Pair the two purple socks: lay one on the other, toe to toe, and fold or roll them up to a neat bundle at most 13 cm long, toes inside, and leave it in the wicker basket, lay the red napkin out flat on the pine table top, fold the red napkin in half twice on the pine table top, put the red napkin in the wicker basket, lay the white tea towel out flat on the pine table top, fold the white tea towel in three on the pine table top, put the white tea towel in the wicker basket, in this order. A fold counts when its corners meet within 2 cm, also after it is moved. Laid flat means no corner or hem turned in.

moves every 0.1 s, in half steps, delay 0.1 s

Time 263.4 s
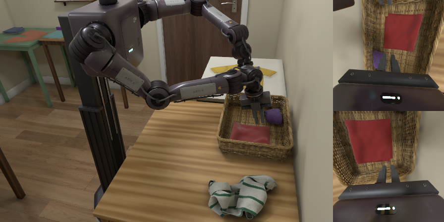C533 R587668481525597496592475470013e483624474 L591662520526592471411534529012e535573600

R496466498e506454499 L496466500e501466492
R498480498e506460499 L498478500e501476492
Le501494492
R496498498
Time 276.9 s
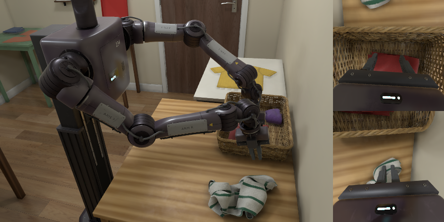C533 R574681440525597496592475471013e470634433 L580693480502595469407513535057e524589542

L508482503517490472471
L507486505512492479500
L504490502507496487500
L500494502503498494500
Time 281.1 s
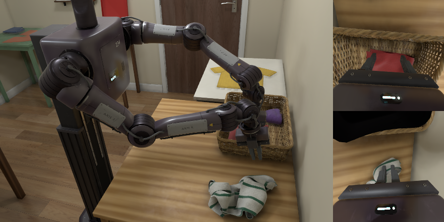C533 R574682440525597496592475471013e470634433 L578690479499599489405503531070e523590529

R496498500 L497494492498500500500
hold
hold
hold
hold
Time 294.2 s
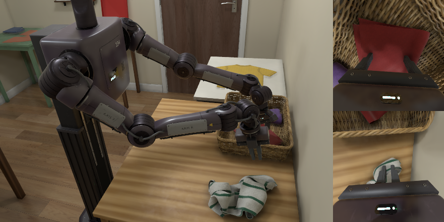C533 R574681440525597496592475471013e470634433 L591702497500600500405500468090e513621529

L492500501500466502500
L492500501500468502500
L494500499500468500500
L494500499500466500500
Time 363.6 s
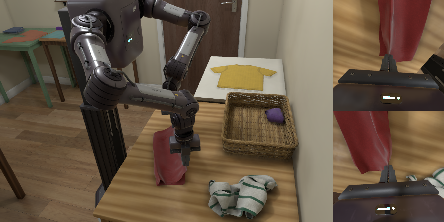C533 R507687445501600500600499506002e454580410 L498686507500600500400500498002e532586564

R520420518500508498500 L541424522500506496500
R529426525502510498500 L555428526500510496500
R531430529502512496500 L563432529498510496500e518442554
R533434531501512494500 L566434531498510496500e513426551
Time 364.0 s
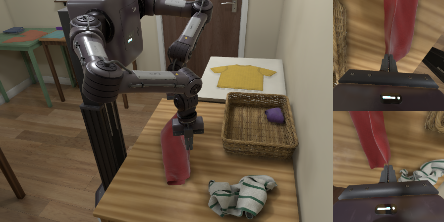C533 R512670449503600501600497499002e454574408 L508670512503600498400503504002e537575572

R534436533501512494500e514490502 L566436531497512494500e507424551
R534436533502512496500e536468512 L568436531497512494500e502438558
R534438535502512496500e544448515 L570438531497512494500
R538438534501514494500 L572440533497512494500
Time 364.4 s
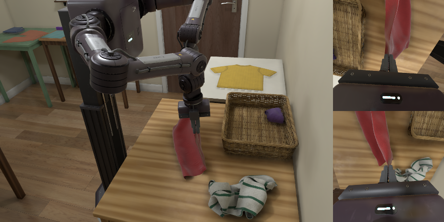C533 R520656456507600502599493490002e459569410 L523656518506600496401507512002e539560585

R536440534501514494500 L574440532497512494500
R536440536501514494500e541432528 L572442531498512496500
R538440536501514494500e542410534 L572440531497512494500
R536438534501512494500e534428535 L572442531497512494500
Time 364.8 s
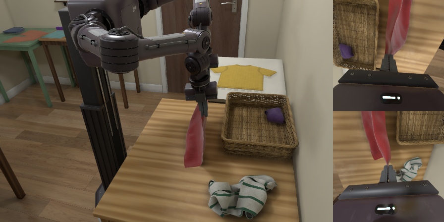C533 R528642463512599501597488479002e467558414 L540642525509599493403510521002e537551598

R532436535502512496500e527446531 L565444525497510494500e483458530
R527434529502510496500e521448530 L554448520498508496500e482456520
R518446518502506496500e510458523 L536460514498506496500e487474513
R509460511502504498500e506468517 L519474508500504498500
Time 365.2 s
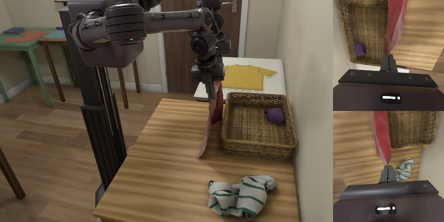C533 R536629470516599501595485471002e472543420 L554631530512599490405514528002e533543607

R500478504 L506486503
hold
hold
hold
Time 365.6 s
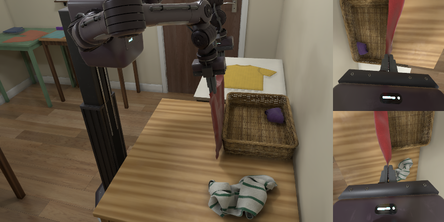C533 R536625471516599502594485470002e472539422 L556628531512599490406514529002e532541608

hold
R498498502
L496500500
hold
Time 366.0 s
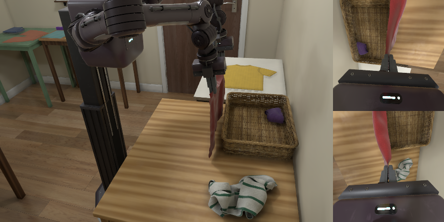C533 R537625471516599502594485470002e472539422 L556628531512599490406515529002e532541608

hold
hold
hold
hold
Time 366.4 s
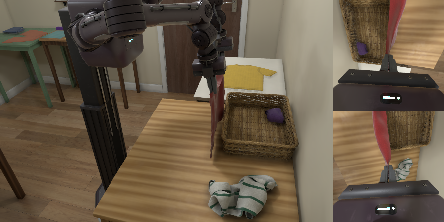C533 R537625471516599502594485470002e472539422 L555629531512599490406514529002e532541608

hold
hold
hold
hold
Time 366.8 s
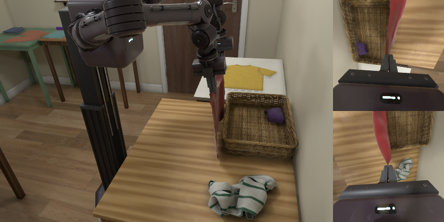C533 R537625471516599502594485470002e472539422 L555629531512599490406514529002e532541608

hold
hold
hold
hold
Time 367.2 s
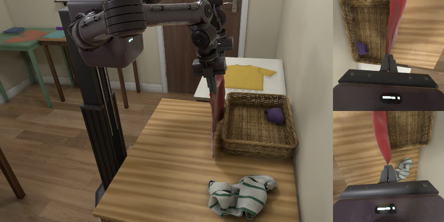C533 R537625471516599502594485470002e472539422 L555629531512599490406514529002e532541608

hold
hold
hold
hold
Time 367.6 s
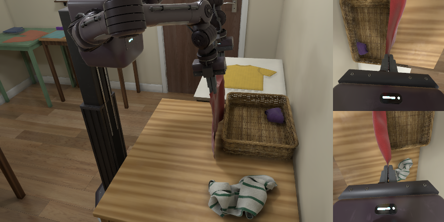C533 R537625471516599502594485470002e472539422 L555629531512599490406514529002e532541608

hold
hold
hold
hold
hold
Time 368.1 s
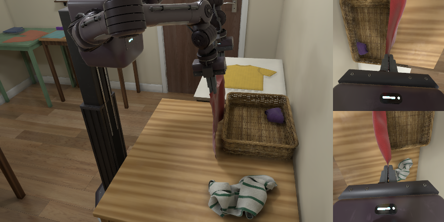C533 R537625471516599502594485470002e472539422 L555629531512599490406514529002e532541608

hold
hold
hold
R490508503502500502500 L490508503498500502500
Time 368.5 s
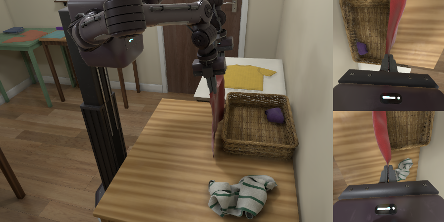C533 R537625471516599502594485470002e472539422 L555629531512599490406514529002e532541608

R483518506504500504500 L481518506497502506500
R475524507507500505500 L473524507497502510500
R469526509507500507500 L469526509499500510500
R465526512507500509500 L467526512501500510500
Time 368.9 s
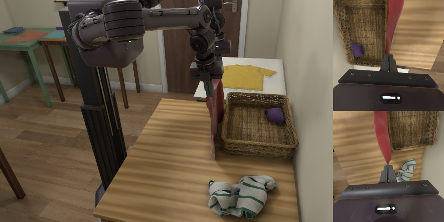C533 R533629472513599505595490470002e471541420 L551633532506599488405510530002e532543609

R461528512505500510500 L463526512501500510500
R459534512503500508500 L459532512501500508500
R457540513503500508500 L457538513503500506500
R449548515e502522496 L453546515503500506500
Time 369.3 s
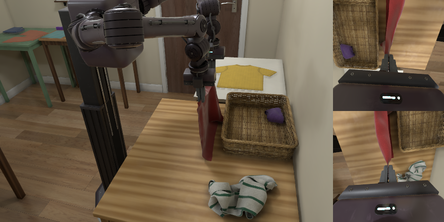C533 R525637475506599509595497470002e471545419 L543640535500599489405503530002e532547611

R445556516500500504500e501522494 L449554515500500504500
R442564518e503530494 L444562518
R442568520e503536494 L442566518
R440568518e501538494 L442568518e506532495
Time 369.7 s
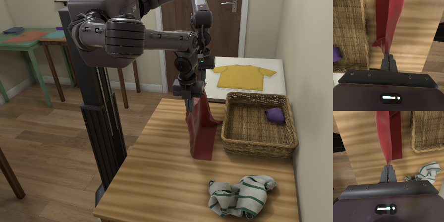C533 R513650479503600509595500470002e471550417 L532653538498599490404501530002e533553613

R440568518e504540496 L442568518500502502500
R440570518e508540501 L442566518
R440570518 L440566518500500500500
R438568521 L442566518
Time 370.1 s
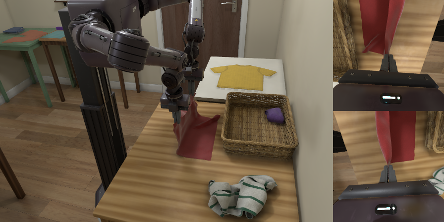C533 R500666483503600509595500470002e472559417 L519668542497599490405500530002e534561612

R440566520 L444564518
R442562518 L444560518
R442560518e488560499 L446556518e491558507
R441558516e477568496 L448552518e487556509
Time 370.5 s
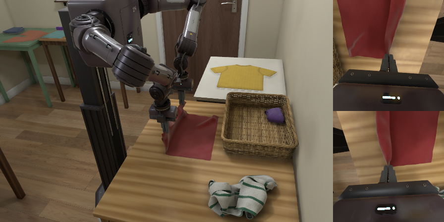C533 R487680487503600509595500470002e473570418 L507682546497599490405500530002e534572611

R443556516e472568497 L447550516e485554510
R446554518 L447550516e481556512
R448550518e476552503 L451548515e481550510
R451544515e470548501 L457540515e481542510
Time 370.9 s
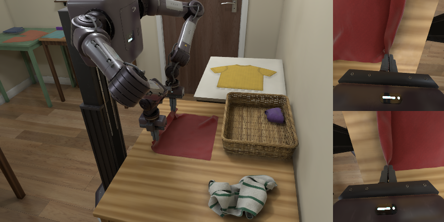C533 R475693491503600509595499470002e469585418 L496694549497599490405500530002e530585613

R457538513e476538503 L461532512e479538514
R467528510e486526503 L469526509e483528510
R475520509e482522500 L477520509
R481514506e480518498 L483514506
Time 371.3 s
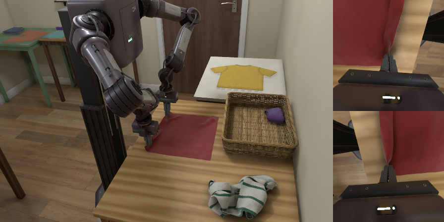C533 R466701493503600509595500470002e464594419 L488701552497599490405500530002e526593616

R488510503e484512498 L488508503
R494504501e492506499
L496500500
hold
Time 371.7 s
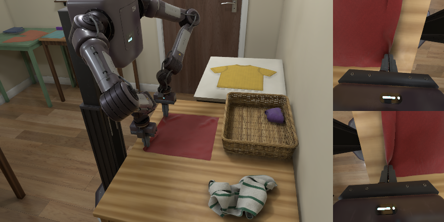C533 R464703494503600509595499470002e460597419 L486703553497599490405500530002e525594616

hold
hold
hold
hold
R496500500 L500500498
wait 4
R500500500500500500528 L498500502500500500524
hold
